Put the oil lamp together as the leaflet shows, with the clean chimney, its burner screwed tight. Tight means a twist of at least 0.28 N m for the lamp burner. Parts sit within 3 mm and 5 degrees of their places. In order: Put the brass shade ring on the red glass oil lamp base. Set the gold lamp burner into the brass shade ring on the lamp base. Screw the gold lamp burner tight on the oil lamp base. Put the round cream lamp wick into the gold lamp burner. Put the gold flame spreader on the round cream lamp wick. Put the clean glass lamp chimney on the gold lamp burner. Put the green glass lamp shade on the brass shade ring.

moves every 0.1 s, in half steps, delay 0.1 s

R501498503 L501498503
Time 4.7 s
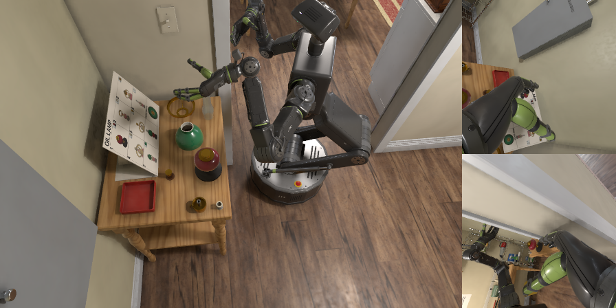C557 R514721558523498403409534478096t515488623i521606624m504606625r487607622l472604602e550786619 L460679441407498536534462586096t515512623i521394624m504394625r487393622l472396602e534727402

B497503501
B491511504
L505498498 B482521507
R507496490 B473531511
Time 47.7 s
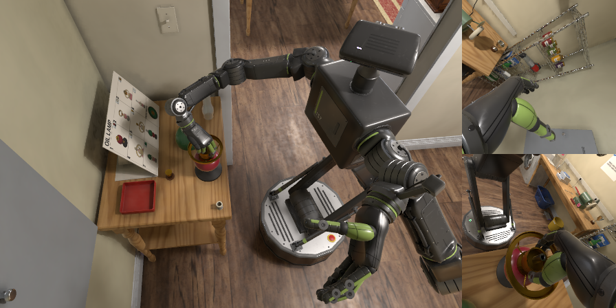C557 R473758422500600501579500438052t515514624i524581625m507581625r490540560l479540554e502712487 L540631282403498478480462590096t515512623i521394624m504394625r487393622l472396602e623680291

R500500504499572502500m499488497r500501498l500501498
R500500504501594503500e533506587
R499500506499602502500r500501498
R499500506499602502500
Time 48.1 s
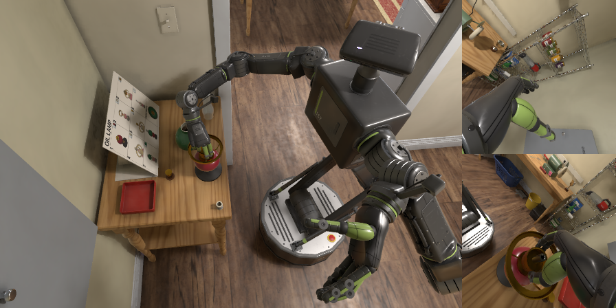C557 R473758423500600501532501405052t515514624i524581625m506581625r490541558l478541552e507714500 L540631282403498478480462590096t515512623i521394624m504394625r487393622l472396602e623679291

R500500504499596502500r499501499l500501499
R500500504499590502500
R500500504500588500500 L501498503
R500500504500588500500r500501499
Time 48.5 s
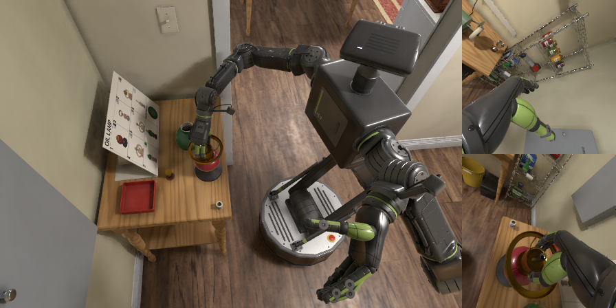C557 R473758423500600500463501407052t516514624i524581626m506581625r490542556l478542551e513713513 L540631282403498478480462590096t515512623i521394624m504394625r487393622l472396602e623679291

R501500503501588503500
R501502503502594501500
R501502503500602500500
R501500503499604502500
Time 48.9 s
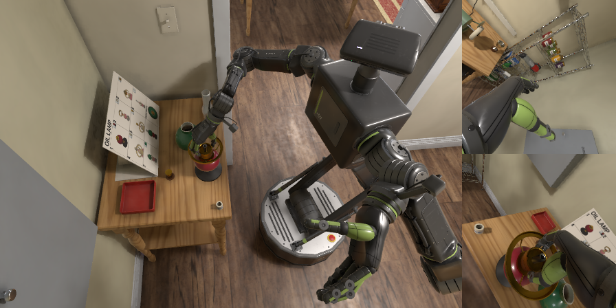C557 R474758423501600500408501461052t516514624i524581625m506580625r490543556l478542551e512719508 L540631281403498478480462590096t515512623i521394624m504394625r487393622l472396602e623680291

R501500503502600501500
R502500501502576501500
R502500501502550501500t500516498i499492499m500493499
R501500503503526499500t501505500i500498500m500498500
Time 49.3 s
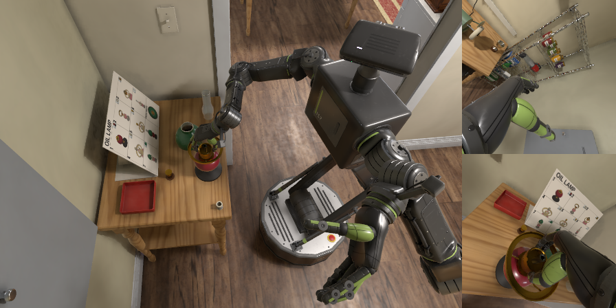C557 R473758422500600500401500515052t515513624i524580626m506579625r490543556l478542551e510724496 L540632281403498478480462590096t515512623i521394624m504394625r487393622l472396602e623680291

Rt501499500i500502500m500501500
Rt501497500i500504500m500504500
Rt501495500i500506500m500506500r500500501
Rt500492500i500507500m500508500r500497503l500499501
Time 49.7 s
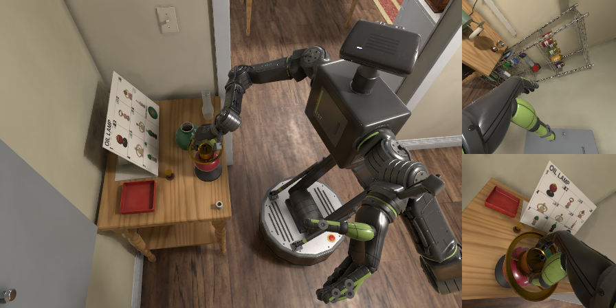C557 R473758423500600501402500522058t516510624i524583626m506582625r490543556l478542551e509725492 L540631282403498478480462590096t515512623i521394624m504394625r487393622l472396602e623679291

Rt499495500m500505500r500498506l501498505
Rt499498500i499502500r500499504l500499504
R504496502498494499500r500500506l500500504
R503492504498476499500l501499504
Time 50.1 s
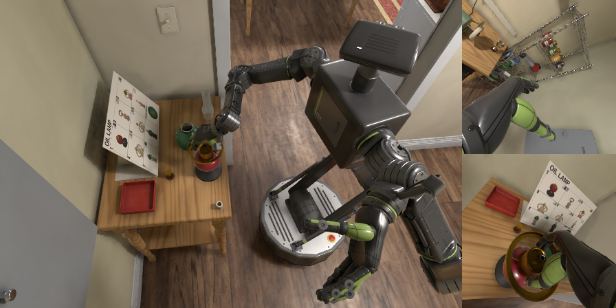C557 R473758422500600501402500521069t515504624i524589626m506588625r490540561l478540555e509725492 L540631282403498478480462590096t515512623i521394624m504394625r487393622l472396602e623680291

R500486504500454500500r500500504
R499486502500428500500l501499503
R499490502498410499500
R500494504498402499500e520464574
